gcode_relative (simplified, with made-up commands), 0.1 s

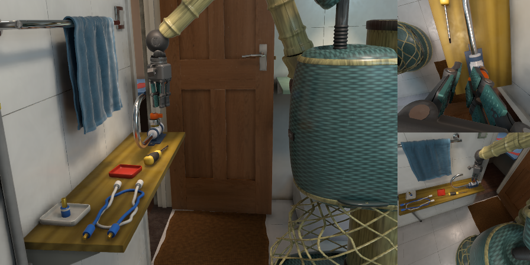R 641 -253 162, 0 1 -100, 78 -63 0, 20. Base. Camera 573 1246 457, -5 -96 -27, -100 6 -4

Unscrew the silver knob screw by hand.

G91 G1 X4.3 Y-8.2 Z-4.6 A-0.1 B0.1 C-11.2 S19.8
